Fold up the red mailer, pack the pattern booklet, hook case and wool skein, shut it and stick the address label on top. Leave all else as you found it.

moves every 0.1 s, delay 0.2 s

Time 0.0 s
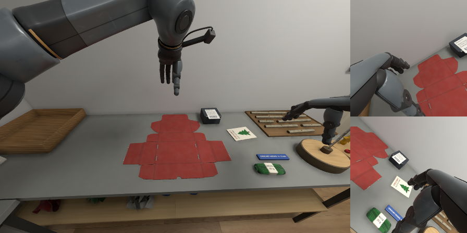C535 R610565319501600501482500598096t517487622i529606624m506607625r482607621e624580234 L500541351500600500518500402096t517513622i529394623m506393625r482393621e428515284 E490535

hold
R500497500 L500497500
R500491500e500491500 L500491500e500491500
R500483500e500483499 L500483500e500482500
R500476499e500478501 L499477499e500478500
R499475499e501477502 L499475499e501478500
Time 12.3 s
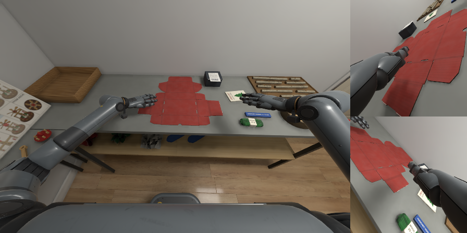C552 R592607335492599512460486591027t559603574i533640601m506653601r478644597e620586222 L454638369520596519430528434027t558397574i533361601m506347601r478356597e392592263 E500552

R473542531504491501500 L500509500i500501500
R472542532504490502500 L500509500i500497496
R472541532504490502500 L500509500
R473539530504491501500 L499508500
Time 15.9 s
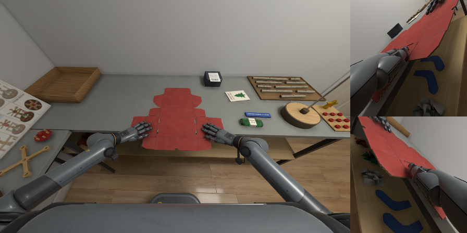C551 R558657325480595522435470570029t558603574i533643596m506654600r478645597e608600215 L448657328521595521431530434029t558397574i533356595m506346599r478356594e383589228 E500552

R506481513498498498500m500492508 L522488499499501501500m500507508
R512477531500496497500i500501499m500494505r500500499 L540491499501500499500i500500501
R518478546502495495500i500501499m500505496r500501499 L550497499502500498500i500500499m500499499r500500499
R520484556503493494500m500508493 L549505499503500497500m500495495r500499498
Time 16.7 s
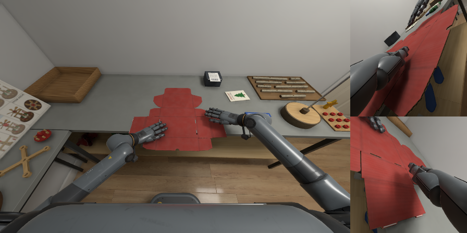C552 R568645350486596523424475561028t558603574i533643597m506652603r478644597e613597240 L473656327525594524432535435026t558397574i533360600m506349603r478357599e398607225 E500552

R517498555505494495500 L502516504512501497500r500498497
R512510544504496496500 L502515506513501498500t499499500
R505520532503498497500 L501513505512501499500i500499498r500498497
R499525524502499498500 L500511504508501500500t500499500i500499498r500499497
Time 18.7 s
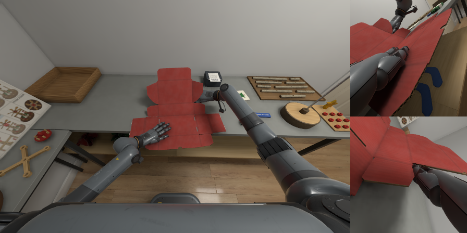C551 R540640395478582553406468511027t556604574i533642597m506653601r478644597e586597283 L477660327529593523436537433032t558397574i534354591m506342594r478351590e402610225 E500552

R494488484487494502500t503499500 L498514497r501509511
R494498480482494503500i500499501 Lt501500500m500511512r501509511
R496507476480495503500t502499500i500500499 Lt501500500m500512514r501510512
R497514471480495503500i500500499 Li499507508m500513514r501509511
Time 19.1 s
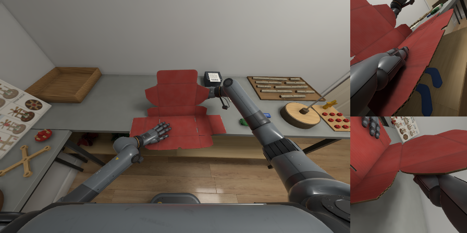C551 R536631387471585544406466502029t558603574i533644596m506653601r478644597e590596282 L477659327529593523435537433031t557397574i534355593m506343596r478352592e401610226 E500552

R498518469480496502500i500500499 Li499507508m500514515r501510511
R500518472480498501500i500500501 Li499507509m500515516r501511512
R501516475480499500500e503498500 Li499508509r501511512
R502515476479499499500 Li499507508m500515515r501512512
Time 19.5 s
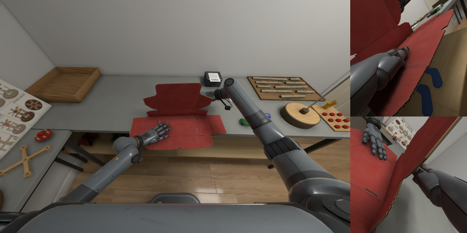C551 R534636373465592515407464506028t557604574i533643596m506653601r478644597e591595282 L477659328530593523435537433030t558397574i534356594m506344598r478353593e401610226 E500552

R502515476480500499500t504499499i500500499 Li499508509m500516515r501512512
R503514476481500499500t505499499i500501498 Li499507507m500516515r501512512
R502511477483501498500 Li499508508
R501508477487501495500t504498500i500501498 Li499508508r501512512
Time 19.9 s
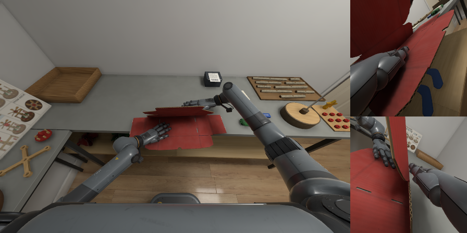C551 R535642360465593485407468517028t556604574i533643597m506653601r478644597e591595282 L477659328530592524436538434029t558397574i533357597m506346600r478355595e401610226 E500552

R500509478492501494500 Li499506505m500515514
R500512485496500496500 Lm500515514
R499515490498499498500t503499500 Li499505505m500515514
R499516494t505498500i500501499
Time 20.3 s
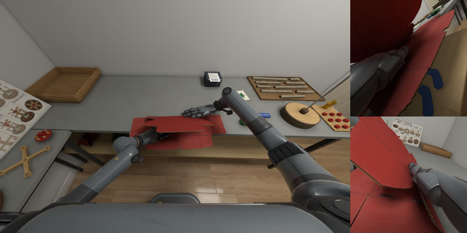C551 R536645350470589467406477525028t558603573i533642598m506653601r478644597e594596278 L477659328530592524436538434028t558397574i533358597m506347601r478355596e401610226 E500552

R499515496
R499513497t502499501 L496519496r501512512
R499511498t504498501i500498501m500500501
Rt502499501i500498502m500499502 Lm500516515
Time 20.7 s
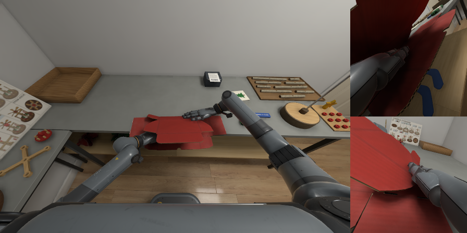C551 R536648347468588465406477527031t560603573i534646592m506654600r478644597e594598276 L477659328530592524435538434028t558397574i533358597m506347601r478355596e401610226 E500552

Rt500499501i500497503m500498503 L497519496
R500509499502497496500i500497503 L497517496
R500509500504496496500t499500501i499496503m500497503 L496512495i499504505
R500510502507495496500t500499501i499496503 L495504494
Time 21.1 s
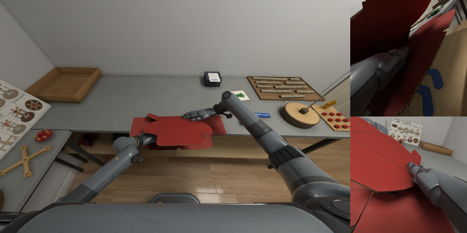C551 R536649347468588465406477527032t560602574i534646592m506655599r478644597e594598276 L477659328530592524435538434028t558397574i533358597m506347601r478355597e401610226 E500552

R500511503510493495500i500497502m500497503 L494496492i499503503
R501510504511492495500t497501500i499493506 L488490487494502505500i499503503
R501510503510493496500t495502500i499493507m500498503 L478491477496504504500i500498498r501509508
R502511501508495496500t494502501i499493508m500498503 L469494469498506504500i500496495m500510508r501506505
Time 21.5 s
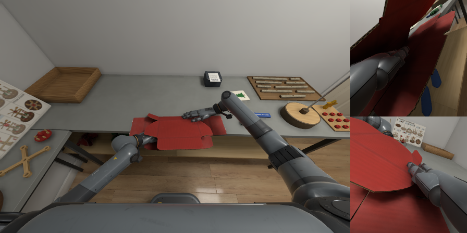C551 R535649348470591472405475520032t562601574i534646591m506653601r478644597e594598276 L476656326528594520434534433024t558397574i533361601m506351606r479360602e400609225 E500552

R502511499505496496500m500499502 L462496463499508503500i500496495m500506505r500502502e461449481
Ri499493509m500499501 L460497459500509503500m500503502r500497498e460435485
R502511498t497500501m500498502 L463498458500509503500m500500499r499492492
Rt496501501i499493509 L471500459500511502500m500497497r499492492e469421510
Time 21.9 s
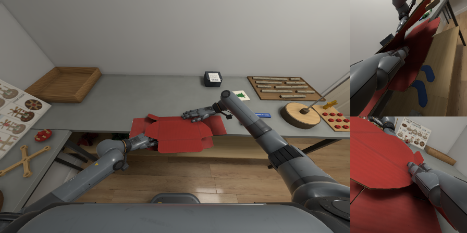C551 R536649350471593479404474513030t561602573i534645591m506652603r478644597e594598276 L464652313525595518428531438021t558397574i533359598m506361614r480368609e387593218 E500552

Ri499492510m500499500 L484502460500513501500m500490492r499493493e482440513
Rt497501500 L496505460499515501500m500488490r499494494e493468502
Rt495501500i499491510m500500499 L509509462499515500500m500490491e500494496
Rt495501500i499490511m500499501 L519514469499513500500m500495494e502510498
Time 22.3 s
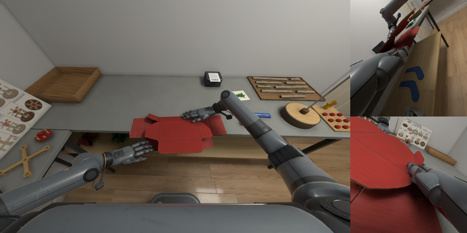C551 R536649350472594479404474512031t561602574i534645592m506652602r478644597e594598276 L452652295525595516418530451023t558397574i533358596m506357611r479359601e374563219 E500552

Rm500498502 L530521485499508500500e506532501
Rt495502501i499489512m500499502 L540524500m500498497e515554496
Rt497501501 L542519514m500497497
Rt496502500i498489513 L537510523
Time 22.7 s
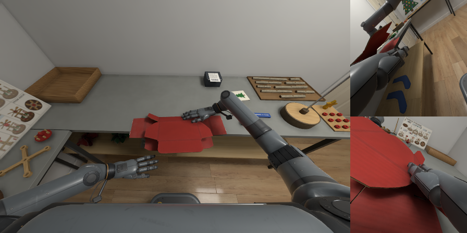C551 R536649350472594479404474512030t560602574i534645593m506652602r478644597e594598276 L460659282527596511410529467027t558397574i533358596m506349604r478356597e375568218 E500552

Rt496501500i499491511m500501499 L531500525
Rt494502500i498489512 L525491523500501501500m500499498
Ri499490511m500501499 L517481517500502500500m500500499
Rt497501500 L510473514501503499500m500501500r500499499
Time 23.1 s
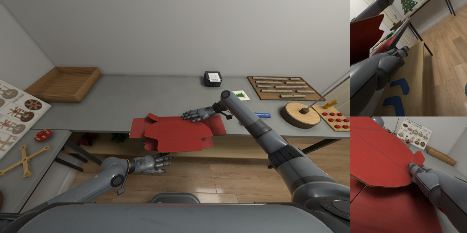C551 R536649350471594480404473512029t559603574i534645593m506652602r478644597e594598276 L476664290527596510410529467028t558397574i533358596m506347601r478356597e385592218 E500552

Rt497501500i498489512 L503469517501504500500
L498470521500505500500
Ri498488513 L497475526500505499500e494493527
L496479531500505499500r500497496e497496529
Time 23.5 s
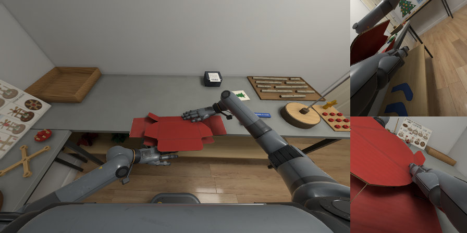C551 R536649350471594480404473512029t557604574i534645594m506653601r478644597e594598276 L481654296527596509408529472028t558397574i533358596m506347601r478356598e386594225 E500552

Ri498487513 L496487534501505500500e501499531
L496493538503505500500r500498497e504502530
Rt498500501i498488512 L497501539509507500500e507506525
Rt497501501i498487512 L498509538516508501500r500498496
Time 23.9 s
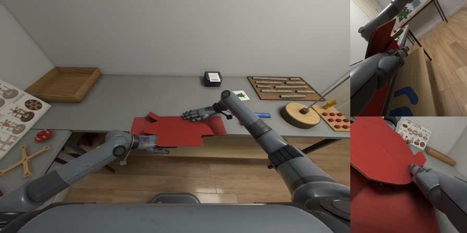C551 R536649351471593480405473512028t555604573i533644596m506653601r478644597e594598276 L480646308528596507406529480028t558397574i533358596m506348601r478357598e385593237 E500552

L499515535518507501500
L500519531517506501500r500499498
Rt500499500 L500518526514504501500r500497496
L500516520509502502500r500498498
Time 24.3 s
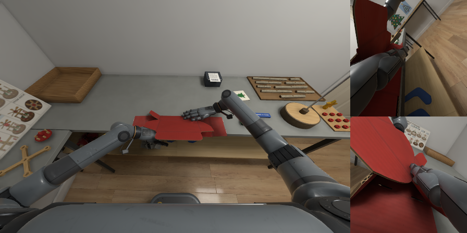C551 R536648351470593480405472513026t554605574i533642597m506653601r478644597e594598277 L480649323529593524405530498028t558397574i533358596m506348601r478355595e388596246 E500552

Rt501499500i498489510 L499511513504500502500r500500501
Rt498500501 Lr500503505
Rt499500501 L498503504499498502500m500499500r501505507
Rt498500501 L498503504r501506509
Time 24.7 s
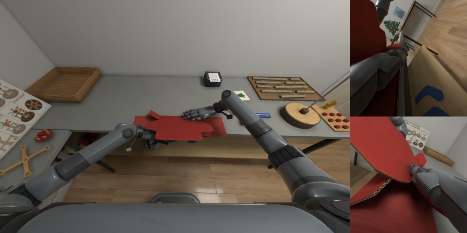C551 R536648351470593480405472514027t555604574i533642597m506653601r478644597e594598276 L480654331532587537405530509028t558397574i533358596m506347601r477348586e392599248 E500552

Rt497501501 Lm500501501r501506510
Lm500501501r501507511
Rt496501500
Rt498500500 Lr501510513
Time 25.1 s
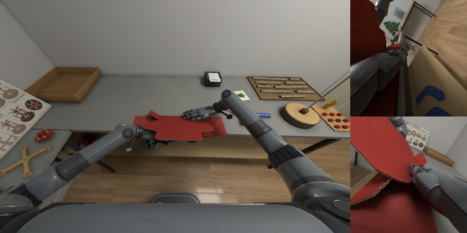C551 R536648351470593479405472514027t554604574i533642597m506653601r478644597e594598277 L480654331532587538405531510028t558397574i533358596m506346601r477348587e392599248 E500552

Lr501511514
Rt501500500 Lr501511513
Rt500500501 Lr501511512
Rt501500500i498488512 Lr501511512
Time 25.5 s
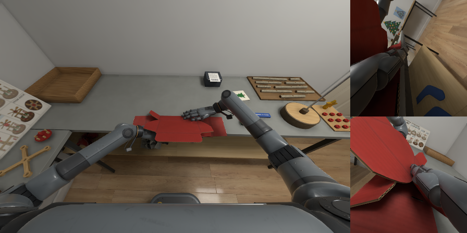C551 R536649351470593480405472514027t553604574i533642596m506653601r478644597e594598276 L480654331532587538405531509028t558397574i533358596m506347601r478351592e392599248 E500552

Lr501512513
Lr502514514
Ri498488512
Lr502515514
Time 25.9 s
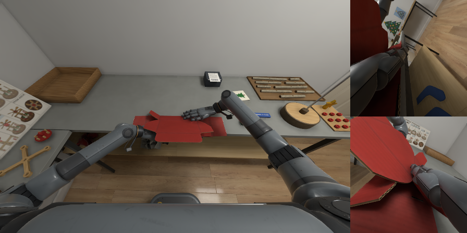C551 R536649351470593480405473514027t552605574i533643596m506653601r478644597e594598276 L480654331532587538405531509028t558397574i533358596m506347601r478353594e392599248 E500552

Lr502514514
Lr502514514
hold
Lr502515514
Lr502515514
Ri498487513 Lr502515515
